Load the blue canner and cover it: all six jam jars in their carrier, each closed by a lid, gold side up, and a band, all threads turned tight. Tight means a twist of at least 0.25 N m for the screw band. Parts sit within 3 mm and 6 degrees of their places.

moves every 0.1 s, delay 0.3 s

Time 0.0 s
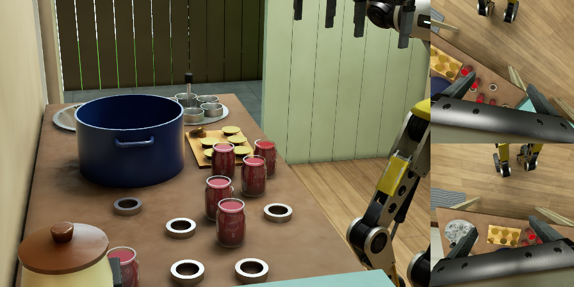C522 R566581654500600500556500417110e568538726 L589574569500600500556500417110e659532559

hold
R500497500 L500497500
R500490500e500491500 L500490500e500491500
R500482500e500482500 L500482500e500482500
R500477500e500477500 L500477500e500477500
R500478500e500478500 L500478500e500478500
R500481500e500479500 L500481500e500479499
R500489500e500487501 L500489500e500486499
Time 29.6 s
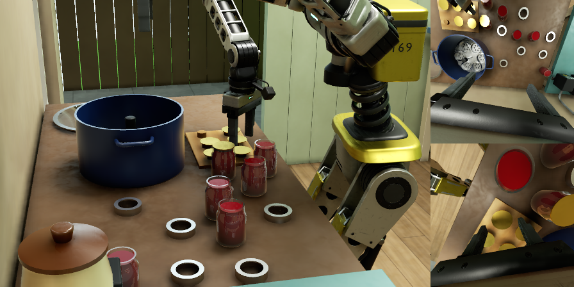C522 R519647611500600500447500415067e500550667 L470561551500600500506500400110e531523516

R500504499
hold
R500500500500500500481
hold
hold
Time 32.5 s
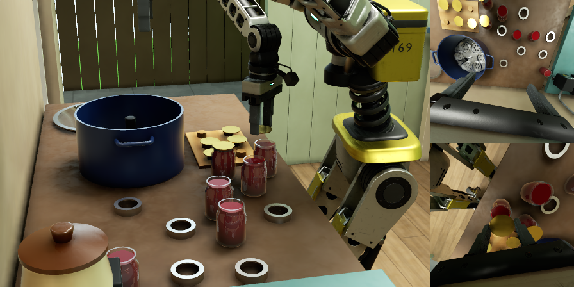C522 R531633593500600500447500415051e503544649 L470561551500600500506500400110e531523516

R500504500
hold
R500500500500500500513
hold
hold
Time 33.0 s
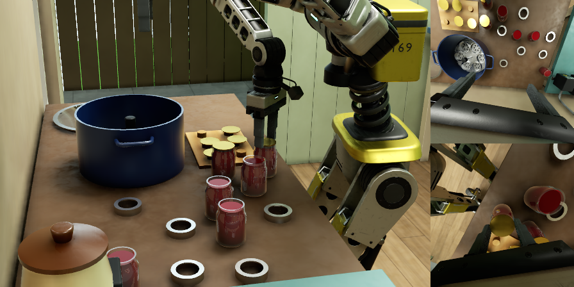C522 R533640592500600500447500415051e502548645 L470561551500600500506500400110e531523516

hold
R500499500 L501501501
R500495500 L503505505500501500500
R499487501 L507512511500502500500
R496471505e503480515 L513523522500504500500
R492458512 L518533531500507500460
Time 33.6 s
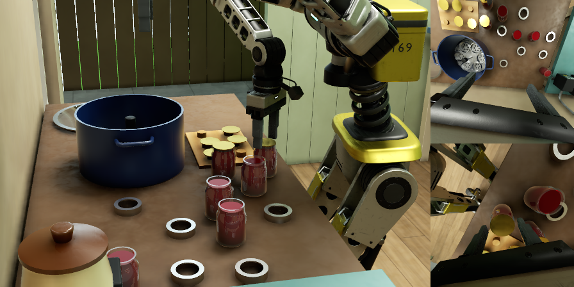C522 R533639592500600500447500415064e502548645 L470562551500600500506500400110e531523516

R484454524 L522538537500508500460
R477459536 L524541539500508500462e494504504
R471467545 L524542540500508500500e492503508
R468475549 L524542539501508500500e488504512
R466482551 L524541539501508500500
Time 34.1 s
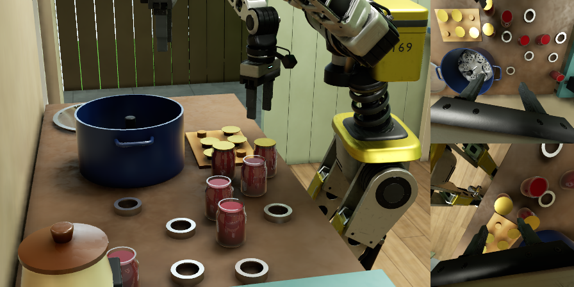C522 R528621599500600500447500415064e504538657 L479577565500600500496500400066e530525515

R465486553 L524541539500508500500
R465490554 L524541539500508500500
R464492554500500500500e527512551 L524542539501508500500e482509530
R463495554e527513544 L524542539501508499500e482510535
R463496554e526515537 L523541539500508500500
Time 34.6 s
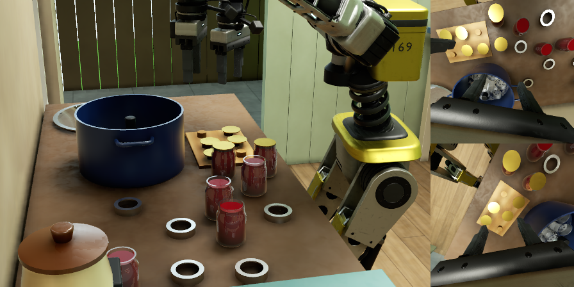C522 R510610625500600500447500415064e511537692 L492600587499600499481499402066e523527522

R465498553e523515530 L523541539500508500500
R468499549e519513522 L524542539501508500500
R475500537e513508514 L524541539501508500500
R483501523 L524541538500508500500
R492501511 L523540537500508500500
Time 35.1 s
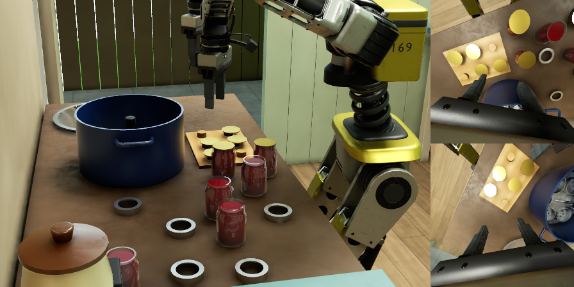C522 R492607653500600499447499415064e525544716 L504622608500600499467499406066e513533542

L521536534501507500500
L516526525501505500500e498524527
L510517515500503500500e497522513
L504508508500502500500e498514505
hold
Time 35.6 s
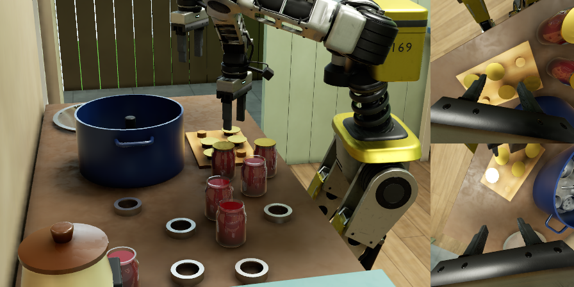C522 R486607662500600500447500415064e529547720 L516643627500600500454500411066e509546566

hold
hold
hold
L499508500501507500500e497511497
L499516500501513500500e495522496
L499518500500510500500e495525495
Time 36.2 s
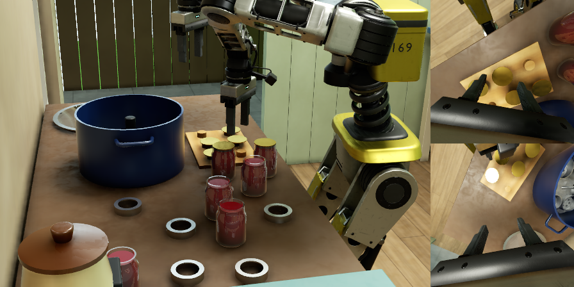C522 R486607662500600500447500415064e529547720 L518646630500600500452500412066e508552570

L500514500e497519497
L500508500e498514497
L500504499e499508498
Le499505497
L500500500500500500481
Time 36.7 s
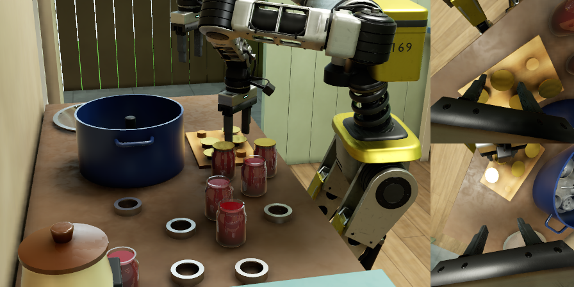C522 R486607662500600500447500415064e529547720 L517652630500600500441500419066e506561568

hold
hold
hold
hold
L500494500500500500495
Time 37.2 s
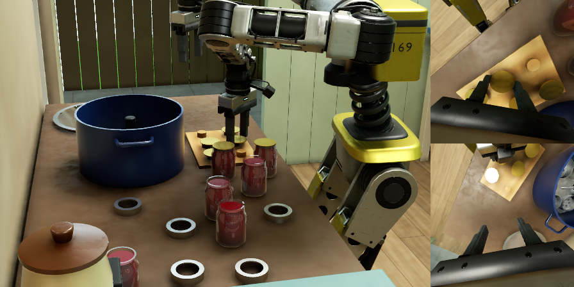C522 R486607662500600500447500415064e529547720 L517653630500600500441500419051e506564567

L499487498500499500500
L494476490500495500500
L488468479500491500500
L480469465500487500500
L475475454500486499500
L472480447500485499500
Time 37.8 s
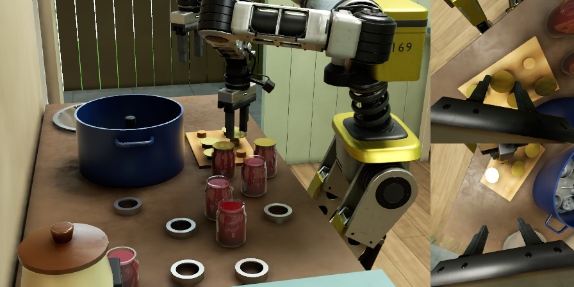C522 R486607662500600500447500415064e529547720 L516648628500600500444500417050e506560565

L472484445499485500500e509485446
L473488444499485500500e513487449
L474490443499485500500e517490449
L474492442500485500500e520495451
L475493442500485500500
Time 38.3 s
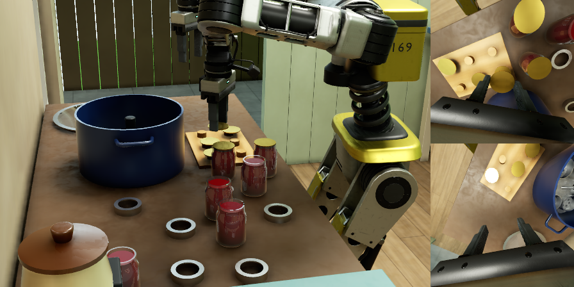C522 R486607662500600500447500415064e529547720 L504635604500600501466501406050e508550538

L476494442499486500500
L477494442499486500500
L478495441499485500500
L478496441500485500500e525502470
L479497440500485500500e523502475
